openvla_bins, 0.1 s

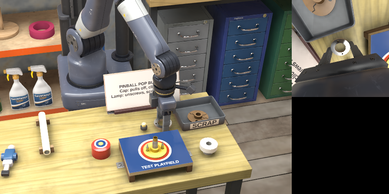R 56 80 1590, -1 79 61, 25 59 -77, 58. Camera 1036, 2 -80 -60

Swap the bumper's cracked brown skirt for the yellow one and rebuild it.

127 124 117 128 128 128 117
